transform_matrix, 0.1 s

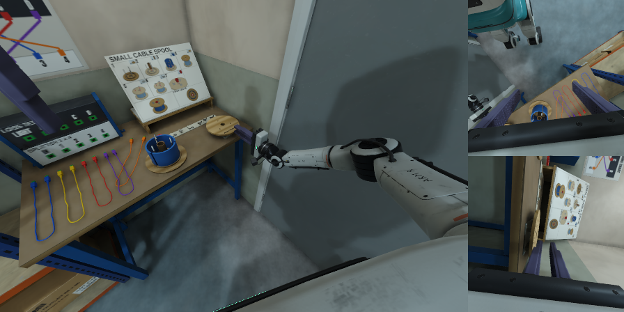R 738 -209 64, 91 42 0, 0 0 100, 18. L 380 231 405, 0 0 -100, 0 100 0, 128. Base. Camera 147 -22 519, 67 -19 -72, -28 -96 0
right matrix: -0.422 -0.002 0.907 0.738 0.907 0.001 0.422 -0.209 -0.001 1.000 0.001 0.064; gripper: 0.018
left matrix: -1.000 0.000 0.000 0.380 0.000 1.000 0.000 0.231 0.000 0.000 -1.000 0.405; gripper: 0.128
base: 0.000 0.000 0.000

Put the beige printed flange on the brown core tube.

right matrix: -0.420 -0.001 0.907 0.743 0.907 0.000 0.420 -0.209 0.000 1.000 0.001 0.035
left matrix: -1.000 0.000 0.000 0.380 0.000 1.000 0.000 0.231 0.000 0.000 -1.000 0.404
